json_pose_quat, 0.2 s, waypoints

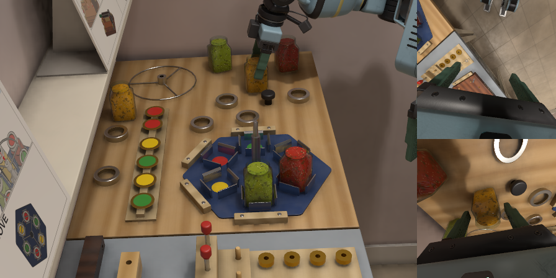R 147 -695 63, 21 -17 -96, 63 78 0, 76. L 431 -32 252, 0 0 -100, 0 100 0, 110. Base. Camera 1119 285 805, -52 -64 -57, -74 66 -6
{"right": {"position": [0.147, -0.695, 0.063], "rotation": [0.131, 0.331, 0.933, -0.046], "gripper": 0.076}, "left": {"position": [0.431, -0.032, 0.252], "rotation": [0.001, -0.001, 1.000, 0.000], "gripper": 0.110}, "base": [0.000, 0.000, 0.000]}

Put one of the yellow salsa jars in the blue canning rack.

{"right": {"position": [0.149, -0.696, 0.056], "rotation": [0.131, 0.326, 0.935, -0.049]}}
